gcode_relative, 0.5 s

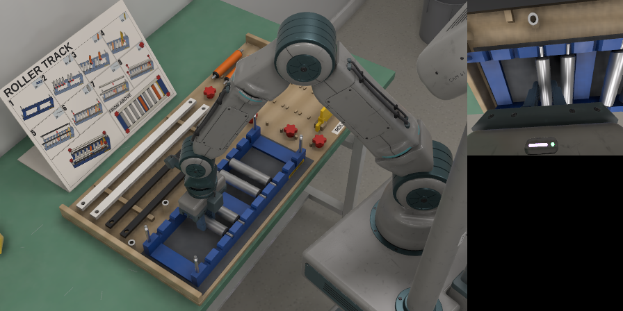R 401 284 872, 0 -1 -100, 20 -98 1, 24. Base. Camera -303 790 2088, 50 -42 -76, -68 -73 -4

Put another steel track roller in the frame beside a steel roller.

G91 G1 X-0.2 Y-0.1 Z-2.0 A0.0 B0.0 C0.0 S38.8
